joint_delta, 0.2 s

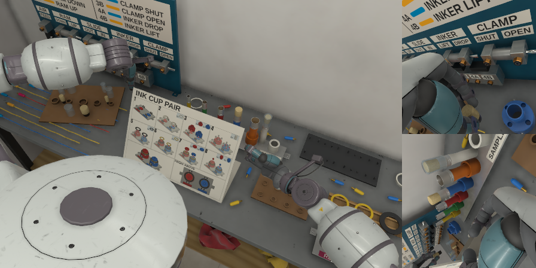R joints 91 58 -87 118 -56 16 -84, 631 4 190, -2 97 26, 45 24 -86, 11, tips 24 36 133, 26 80 136, 9 55 93. L joints 131 78 -109 116 54 -84 89, 658 509 191, 1 0 -100, -66 -75 -1, 15, tips 22 -40 153, 34 -75 155, 9 -76 154. Torso joints 465. Base. Camera 40 -209 1059, 51 33 -80, 55 -84 1

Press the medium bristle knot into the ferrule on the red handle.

R500500500500500500500499t500501500i500500500m500500500 L490459522509515503487486t501493498i499504499m499503499 B500500500
